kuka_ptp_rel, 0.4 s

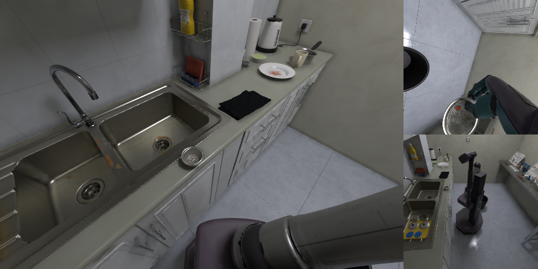R joints 81 33 8 103 0 0 -91, 197 -572 733, -38 -70 -61, 91 -17 -37, 0, tips 15 39 125, 21 50 121, 5 50 122, -10 40 66, -22 39 60. Torso joints 451. Base. Head 2 48. Camera 19 154 1335, 67 2 -74, 4 -100 0

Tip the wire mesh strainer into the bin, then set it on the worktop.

PTP_REL {A1 3.15, A2 12.14, A3 -1.62, A4 -1.34, A5 -3.09, A6 -20.96, A7 -2.62}
GRIP(0.5)
